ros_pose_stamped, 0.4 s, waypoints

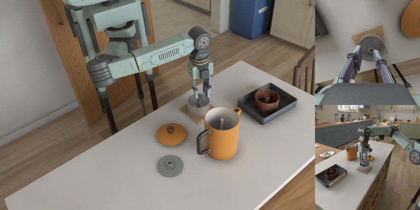R 603 182 97, 1 0 -100, -14 -99 -1, 32. Base. Camera 1391 -292 854, -71 25 -66, 42 90 -12
pose: {position: {x: 0.6026, y: 0.1817, z: 0.0966}, orientation: {x: -0.997, y: 0.072, z: -0.007, w: 0.003}}
gripper: {position: 0.0318}
base: {forward: 0.0000, left: 0.0000, turn_left: 0.000}

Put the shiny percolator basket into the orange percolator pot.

pose: {position: {x: 0.5975, y: 0.1708, z: 0.0866}, orientation: {x: -0.997, y: 0.071, z: -0.001, w: 0.002}}
base: {forward: 0.0001, left: 0.0004, turn_left: 0.000}
